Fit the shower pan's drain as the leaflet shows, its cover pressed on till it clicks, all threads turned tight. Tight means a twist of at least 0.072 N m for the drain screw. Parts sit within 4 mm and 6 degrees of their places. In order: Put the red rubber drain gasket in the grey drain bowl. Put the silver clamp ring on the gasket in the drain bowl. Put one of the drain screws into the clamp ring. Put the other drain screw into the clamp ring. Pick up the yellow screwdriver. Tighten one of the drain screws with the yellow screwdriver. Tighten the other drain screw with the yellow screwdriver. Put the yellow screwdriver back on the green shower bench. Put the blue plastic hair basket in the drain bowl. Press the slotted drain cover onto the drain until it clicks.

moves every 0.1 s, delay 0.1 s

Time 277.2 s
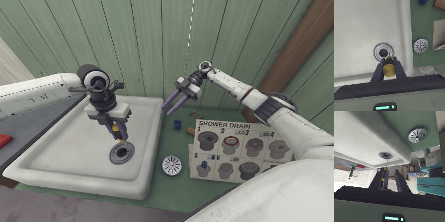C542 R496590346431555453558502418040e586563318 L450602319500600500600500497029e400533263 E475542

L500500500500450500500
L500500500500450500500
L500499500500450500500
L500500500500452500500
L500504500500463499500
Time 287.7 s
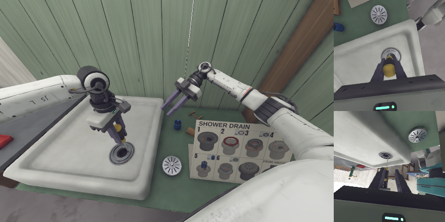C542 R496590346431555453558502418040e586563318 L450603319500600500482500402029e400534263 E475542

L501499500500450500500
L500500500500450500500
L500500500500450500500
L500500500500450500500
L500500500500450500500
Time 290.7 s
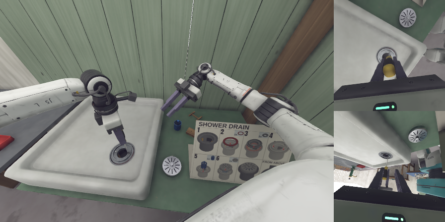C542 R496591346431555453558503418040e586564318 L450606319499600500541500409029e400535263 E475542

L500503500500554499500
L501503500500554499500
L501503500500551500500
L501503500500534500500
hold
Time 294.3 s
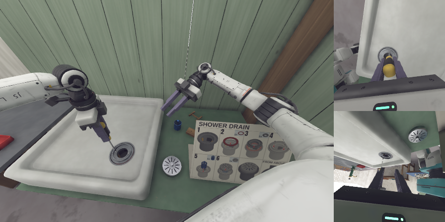C542 R496591346431555453558502418040e586564318 L434603321500600500460500591029e394530257 E475542

L500508500500493500500
L500506500500521500500
L500504500500542499500e499500499
L500503500500550499500e498501498
L500503500500552500500
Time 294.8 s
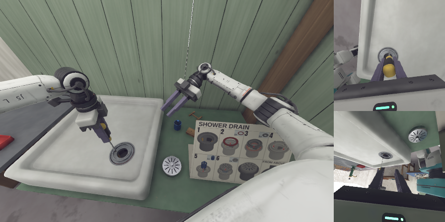C542 R496591346431555453558503418040e586564318 L433605321500600500483500599029e394530258 E475542

L501503500500553500500
L500503500500553500500
L500503500500553500500
L500503500500553500500
L500503500500553500500
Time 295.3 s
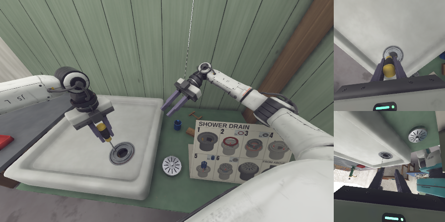C542 R496591346431555453558503418040e586564318 L434604321499600500573501568029e394531258 E475542

L500503500500552499500
L500503500500552499500
L500503500501553499500
L500503500501553500500
L500503500500553500500
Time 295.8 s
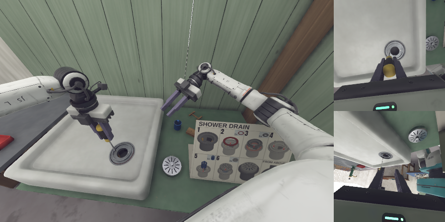C542 R496591346431555453558503418040e586564318 L433604321500600500597500476029e394533258 E475542

L500503500500553500500e499499499
L500503500500552499500
L500503501500552499500
L500503501500553500500
L501503500500553500500
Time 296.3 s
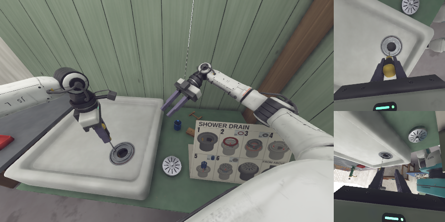C542 R496591346431555453558503418040e586564318 L433605321500600500534500406029e393534257 E475542

L500503500500553500500
L500503500500553499500
L500503500500553499500
L501503500500553500500
L501503501500553500500
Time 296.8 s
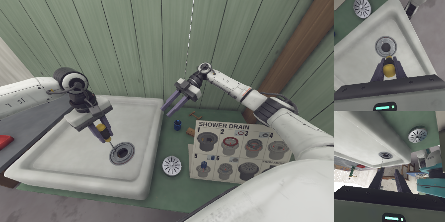C542 R496591346431555453558503418040e586564318 L433605321500600500439500420029e393535257 E475542

L501503501500553500500
L501503500500552500500
L501503500500552500500
L501503500500549499500
L500503500500531499500
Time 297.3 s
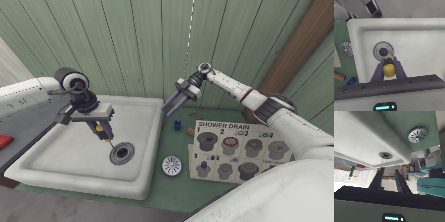C542 R496591346431555453558503418040e586564318 L433605321499600501400499506029e393536257 E475542

hold
L501503500500503500500
hold
hold
L500499500500492499500
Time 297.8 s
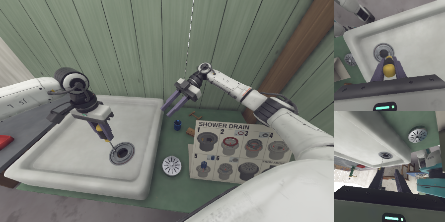C542 R496591346431555453558503418040e586564318 L433605321499600501403499524029e393536257 E475542

L500495500500482499500e500495500
L500494500500468500500e500492499
L500497500500456500500
L501499500500451499500
L500500500500450499500
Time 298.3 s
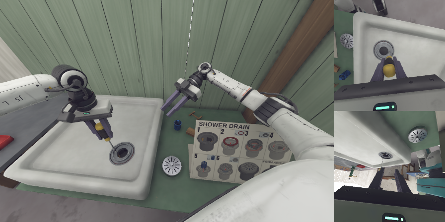C542 R496591346431555453558502418040e586564318 L433603321500600500405500469029e393534257 E475542

L500500500500450500500
L500500499500450500500
L500500499500450500500
L500500500500450500500
L500499500500450500500
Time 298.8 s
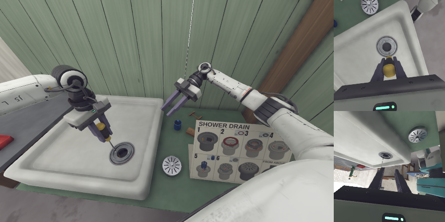C542 R496591346431555453558502418040e586564318 L433603321500600500471500404029e393534257 E475542

L500499500500450500500
L500500500500450500500e500494499
L501500500501450500500
L501499500501450500500
L500500500500450499500
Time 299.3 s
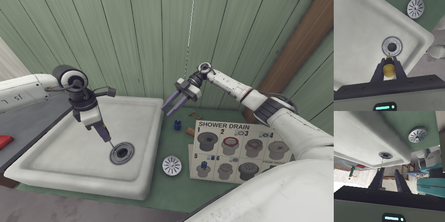C542 R496591346431555453558502418040e586564318 L434603321499600500562501422029e394532257 E475542

L500500500500450499500
L500500500500450500500
L501500500500450500500
L501500501500450500500
L500499501500450500500
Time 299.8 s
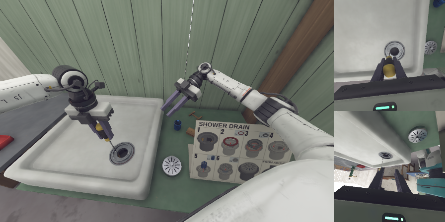C542 R496591346431555453558502418040e586564318 L434603321500600500600500506029e394532257 E475542

L500499500500450500500
L500500500500450500500
L499500500500450500500
L500500500500450500500e501494500
L500501500500452500500
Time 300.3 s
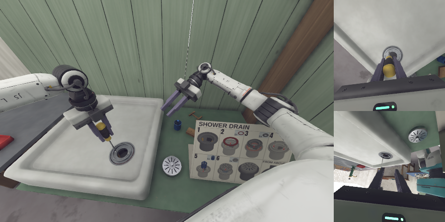C542 R496591346431555453558502418040e586564318 L434603321500600500552500585029e394531257 E475542

L500504500500463500500
L499507500500480500500
L500506500500511500500
L501503500500540500500
L500503500500552500500
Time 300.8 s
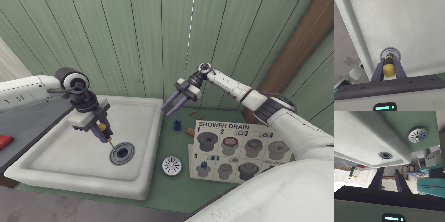C542 R496591346431555453558503418040e586564318 L433605321500600500528500596029e394530258 E475542

L500503500500554500500
L500503500500554500500
L500503500500555500500
L500503500500555499500
L500503500500555499500
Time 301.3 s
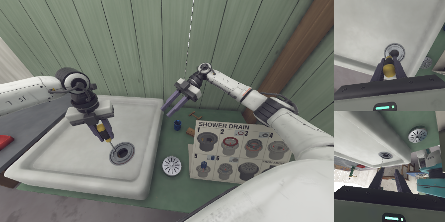C542 R496591346431555453558503418040e586564318 L434605321499600500596501526029e394532258 E475542

L500503500500555499500
L500503500500554499500e498501498
L500503500500554499500
L500503500500555500500
L500503500500555500500
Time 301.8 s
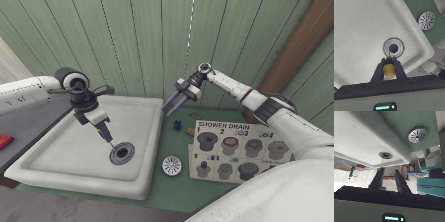C542 R496591346431555453558503418040e586564318 L433605321499600500565500424029e394533258 E475542

L500503500500555499500
L500503500500555499500
L500503500500555499500
L500503500500554500500
L501503500500554500500
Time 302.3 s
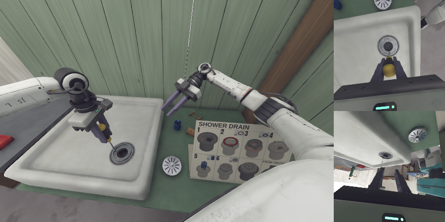C542 R496591346431555453558503418040e586564318 L433605321500600500479500402029e393534257 E475542

L501503500500555500500
L500503500500555500500
L500503501500555500500e500500500
L500503501499555500500
L501503501500555500500
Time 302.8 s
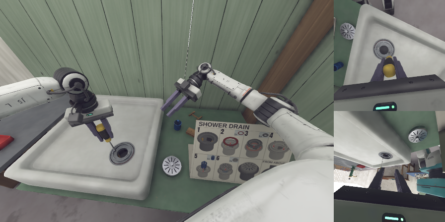C542 R496591346431555453558503418040e586564318 L433605321500600500406500467029e393535257 E475542

L501503500500551500500
L500503500500532500500
hold
hold
hold
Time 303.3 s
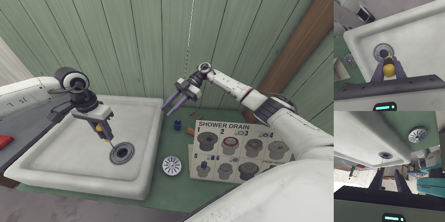C542 R496591346431555453558503418040e586564318 L433605321499600500403499524029e393535258 E475542

L500499500500493499500
L500495500500483499500
L500494499500469500500
L500497499500456500500
L500500500500451500500
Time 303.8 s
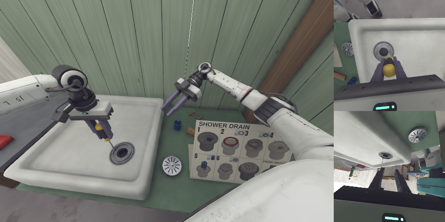C542 R496591346431555453558502418040e586564318 L433603321500600500401500488029e393535257 E475542

L500500500500450500500
L501499500500450500500e500494499
L501500499500450500500
L500500500500450500500
L500500500501450500500
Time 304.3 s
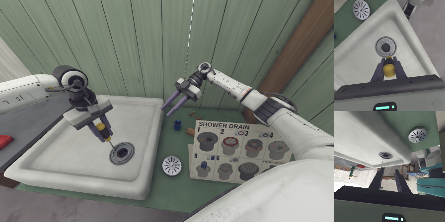C542 R496591346431555453558503418040e586564318 L433603321500600500453500412029e393533257 E475542

L500499500501450500500
L500499499500450499500
L500500500500450499500
L500500500500450500500
L501500500500450500500
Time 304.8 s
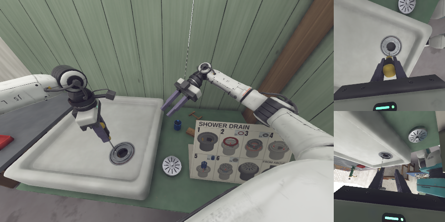C542 R496591346431555453558502418040e586564318 L433603321500600500545500411029e393533257 E475542

L501500500500450500500
L501500500500450500500e501494500
L500500500500450500500
L500499500500450500500
L500500500500450500500
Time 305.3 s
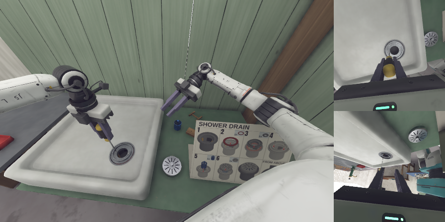C542 R496591346431555453558503418040e586564318 L434603321500600500599500486029e394531257 E475542

L500500501500450500500
L500500501500450500500
L500499500501450500500
L500499500501450500500
L499500500500450500500
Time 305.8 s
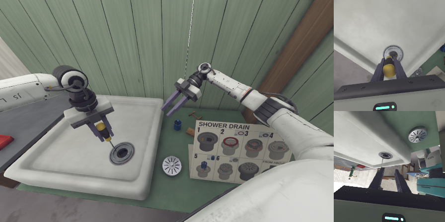C542 R496591346431555453558502418040e586564318 L434603321500600501568499573029e394530257 E475542

L500501500499452500500
L500504501500463500500
L500507501500480500500e502499502
L500506500500511500500
L500503500500539500500
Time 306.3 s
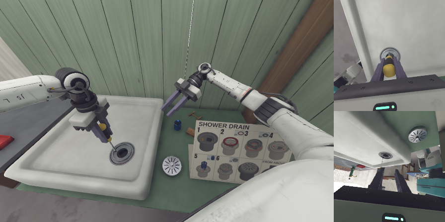C542 R496591346431555453558503418040e586564318 L433605321500600500514500599029e394529258 E475542

L500503500500552500500
L500503500500554500500
L500503499501555500500
L500503499501555499500
L500503500500554499500
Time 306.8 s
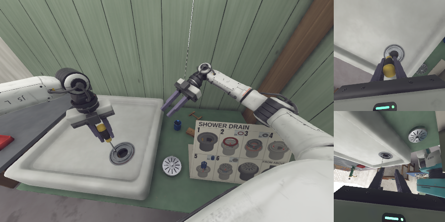C542 R496591346431555453558503418040e586564318 L434605321499600500590501545029e394531258 E475542

L500503500500554500500
L500503500500555500500
L500503500500555500500
L500503500500555499500e499500499
L500503500500555499500
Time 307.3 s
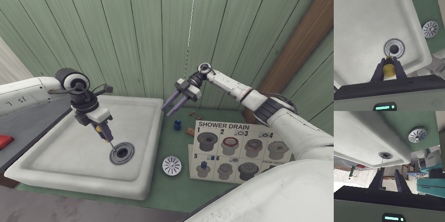C542 R496591346431555453558503418040e586564318 L433605321499600500579500439029e394532258 E475542

L500503500500554499500
L500503500500554500500
L500503500500555500500
L500503500500555499500
L500503500500555499500
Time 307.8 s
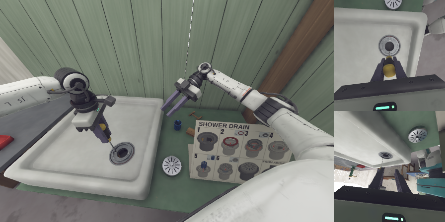C542 R496591346431555453558503418040e586564318 L433605321499600500499500400029e393533257 E475542

L501503501500555500500
L501503501500554500500
L501503500500554500500
L500503500500555499500
L500503500500555499500
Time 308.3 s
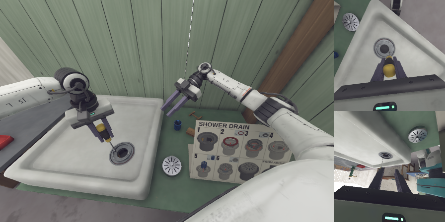C542 R496591346431555453558503418040e586564318 L433605321499600500409500458029e393535257 E475542

L501503500500555500500
L501503500500551500500e501498501
L501503500500532500500
hold
L500503500
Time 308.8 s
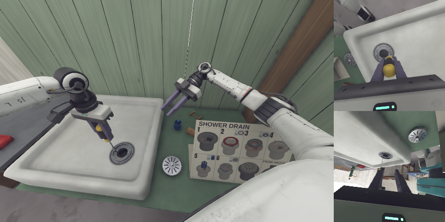C542 R496591346431555453558503418040e586564318 L433605321499600501403499524029e393534257 E475542

hold
L500502500500500500500
L500499500500493500500
L500495500500483500500
L500494500500469499500
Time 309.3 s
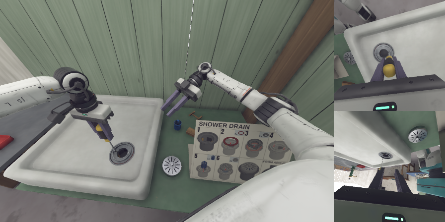C542 R496591346431555453558502418040e586563318 L433604321499600500401499516029e393534257 E475542

L500497500500457499500
L500499500500451500500
L500500500500450500500
L500500499500450500500
L500500499500450500500
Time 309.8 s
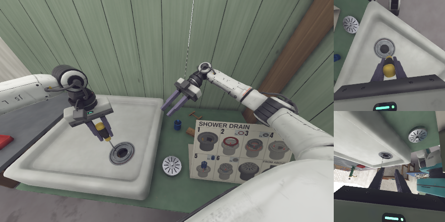C542 R496591346431555453558502418040e586563318 L433603321500600500423500436029e393533257 E475542

L500500500500450500500
L501500500500450499500
L501500500500450499500
L500500499500450500500
L500500500500450500500e500493499
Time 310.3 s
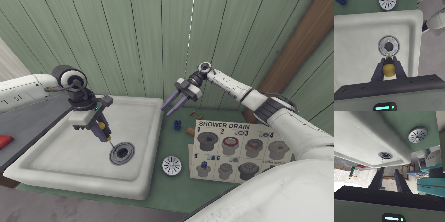C542 R496591346431555453558502418040e586564318 L433603321500600500508500400029e393533257 E475542

L501499500500450500500
L501499500500450500500
L500500500500450500500
L500500500500450500500
L500500500501450500500
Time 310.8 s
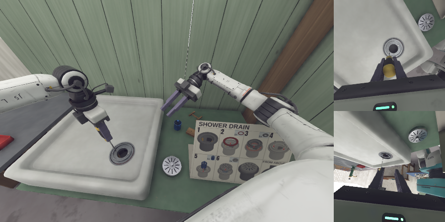C542 R496591346431555453558502418040e586564318 L434604321500600500586500449029e394531257 E475542

L501500500501450500500
L500499500500450500500
L500499500499450500500
L500500501500450500500
L500500501500450500500
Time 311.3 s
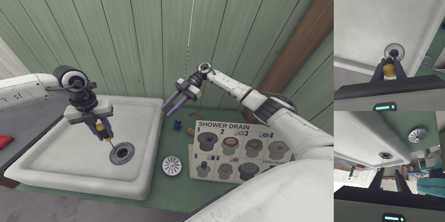C542 R496591346431555453558502418040e586564318 L434603321500600500591500542029e394530257 E475542

L500500500500450500500
L500500500500450500500e501492499
L500500500500452500500
L500504500500463500500
L500507500500480500500
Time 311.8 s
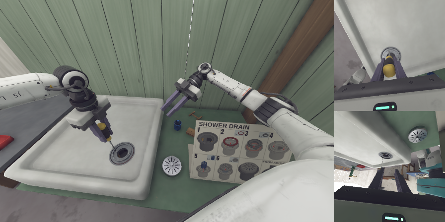C542 R496591346431555453558502418040e586564318 L434604321500600500522500598029e395527257 E475542

L500506500500511500500
L500503500500539500500
L500503500500552500500
L500503500500554500500
L500503500500554500500
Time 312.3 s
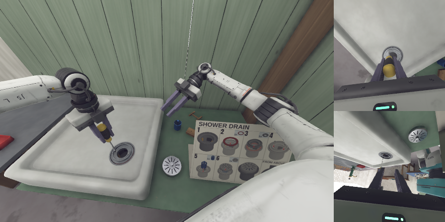C542 R496591346431555453558503418040e586564318 L434605321499600500564501576029e395529258 E475542

L500503500500555500500
L500503500500555499500
L500503500500555499500
L500503500501555499500
L500503500501554499500
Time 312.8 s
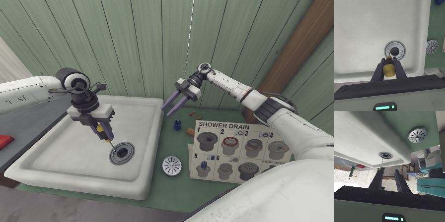C542 R496591346431555453558503418040e586564318 L434605321499600500599501485029e394531258 E475542

L500503501500554499500
L500503501500555499500e499500499
L500503500500555499500
L501503500500555499500
L501503500500555500500
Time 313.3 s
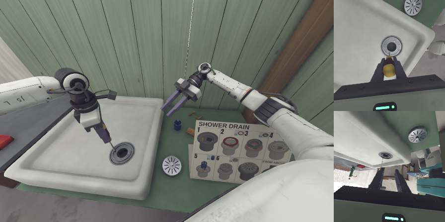C542 R496591346431555453558503418040e586564318 L433605321499600500539500408029e394532257 E475542

L501503500500554499500
L500503500500554499500
L500503500500555499500
L501503501500555499500
L501503501500555500500
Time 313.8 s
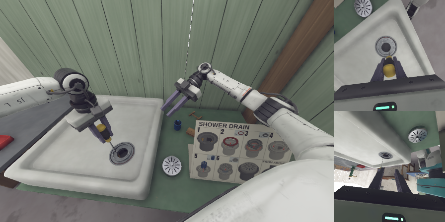C542 R496591346431555453558503418040e586564318 L433605321499600501441500419029e393534257 E475542

L501503500500555500500
L501503500500554500500
L501503500499554500500
L501503500499551500500
L500503500500532499500
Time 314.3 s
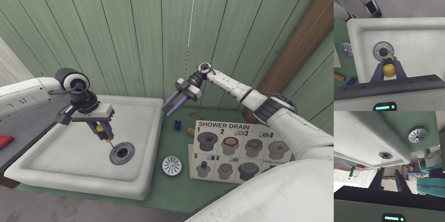C542 R496591346431555453558503418040e586564318 L433605321499600500400499507029e393535258 E475542

L500503500500512499500
hold
hold
L500499500500493500500e499495498
L500495500500482499500
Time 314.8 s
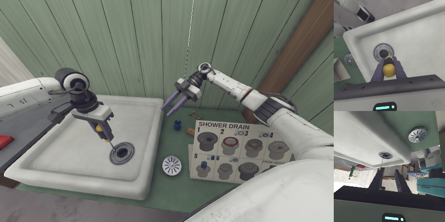C542 R496591346431555453558503418040e586564318 L433605321499600500403499523029e393535258 E475542

L500494500500468499500
L500496500500457500500
L500499499500452500500
L500500499500450500500
L500500500500450500500
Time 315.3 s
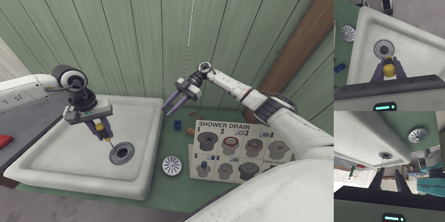C542 R496591346431555453558502418040e586563318 L433603321500600500412500453029e393533257 E475542

L500500500500450500500
L500500500500450500500
L500500499500450499500
L501500499500450499500e500495500
L500500500500450500500
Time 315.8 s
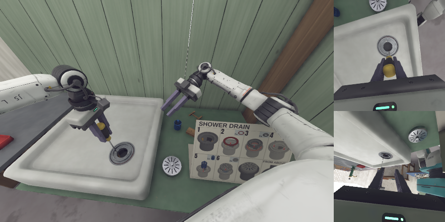C542 R496591346431555453558502418040e586564318 L433604320500600500498500400029e393532257 E475542

L500500500501450500500
L500500500501450500500
L500499500500450500500
L501499500500450500500
L501500500500450500500
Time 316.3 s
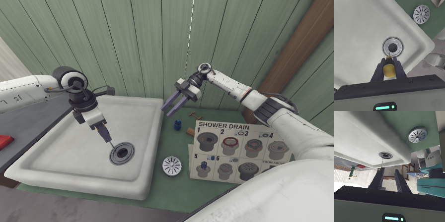C542 R496591346431555453558502418040e586564318 L433604321500600500575500433029e393531257 E475542

L501500500500450500500
L500500501500450500500e502493500
L500500501500450500500
L500499500500450500500
L500499500500450500500
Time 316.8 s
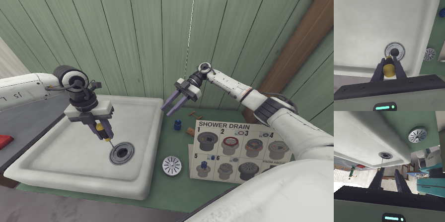C542 R496591346431555453558502418040e586564318 L434603321500600500595500532029e394528257 E475542

L500500500500450500500
L500500501501450500500
L500500501501450500500
L499500500500452500500
L500504500500463500500
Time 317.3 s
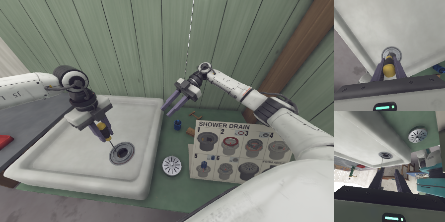C542 R496591346431555453558503418040e586564318 L434603321500600501537500593029e395527257 E475542

L500508500500480500500
L500506500500511500500
L500503500500539500500
L500503500500551500500
L500503500500554500500
